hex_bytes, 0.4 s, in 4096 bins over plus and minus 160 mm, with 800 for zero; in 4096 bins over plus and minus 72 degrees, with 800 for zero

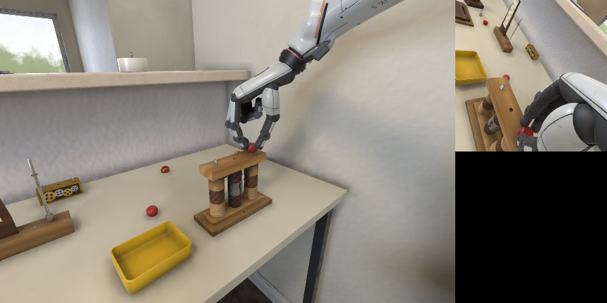R 61 173 525, -1 100 2, -98 -1 20, 14, tips 26 49 176, 33 83 177, 8 86 177, -14 58 82, -31 59 74. Base. Camera 360, 0 36 93, 100 1 0

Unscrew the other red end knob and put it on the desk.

7F880480C7FA8043D5FD57F379E82280A82C81380A8238128017F883D8057E9845800800800
